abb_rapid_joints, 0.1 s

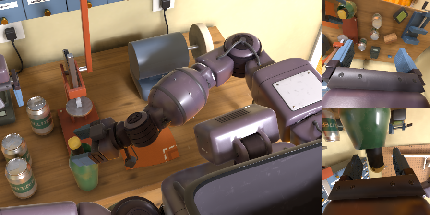R joints 107 21 -82 114 -154 46 -109, 462 272 182, 31 85 -43, -95 31 -7, 70. L joints 129 109 -80 111 119 -112 35, 468 429 404, 0 0 -100, 0 100 0, 94. Torso joints 183. Camera -223 325 1099, 61 -24 -75, -34 -94 2
T_ROB_R: MoveAbsJ [106.7,21.1,-81.6,113.7,-154.1,46.4,-108.9], vmax, fine, tool0;
T_ROB_R: g_MoveTo 70.0;
T_ROB_L: MoveAbsJ [129.4,108.8,-80.4,111.4,118.6,-112.4,35.2], vmax, fine, tool0;
T_ROB_L: g_MoveTo 94.0;
Set_torso [182.6];

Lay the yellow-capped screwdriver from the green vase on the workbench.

T_ROB_R: MoveAbsJ [106.5,20.8,-81.8,113.1,-154.3,46.1,-109.0], vmax, fine, tool0;
